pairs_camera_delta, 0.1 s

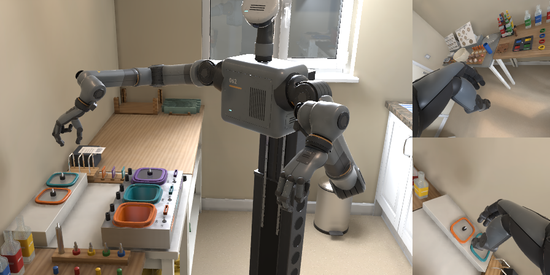R -515 14 1639, -1 93 36, -98 7 -20, 41, tips 17 18 124, 26 75 125, 6 76 125, -13 40 67. L 211 154 1058, -1 93 37, 72 -25 65, 36, tips 17 -20 124, 26 -73 124, 6 -73 124, -13 -40 67. Base. Camera 1767, 1 -93 -36

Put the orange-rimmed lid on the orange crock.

R: position x=-21 y=+30 z=+9 rotation rx=-0.1 ry=+0.7 rz=+0.8 grip=-2 thumb thumb_x=+0 thumb_y=+0 thumb_z=+0 index index_x=+0 index_y=-2 index_z=+0 middle middle_x=+0 middle_y=-3 middle_z=+0 ring ring_x=+0 ring_y=+0 ring_z=+0 | L: position x=+0 y=+0 z=+0 grip=+1 thumb thumb_x=+0 thumb_y=+0 thumb_z=+0 index index_x=+0 index_y=+0 index_z=+0 middle middle_x=+0 middle_y=-1 middle_z=+0 ring ring_x=+0 ring_y=+0 ring_z=+0 | base forward=+0 left=+0 turn_left=+0.0
